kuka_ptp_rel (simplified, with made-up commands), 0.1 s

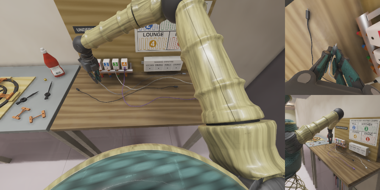R joints 117 4 56 86 -59 -64 33, 753 157 88, 1 0 -100, 55 -83 1, 12. Torso joints 599. Base. Head -12 49. Camera 126 -17 594, 64 -14 -76, -22 -98 0

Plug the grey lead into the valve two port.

PTP_REL {A1 1.32, A2 0.49, A3 -1.28, A4 0.73, A5 1.19, A6 0.71, A7 6.96}
GRIP(0.0)
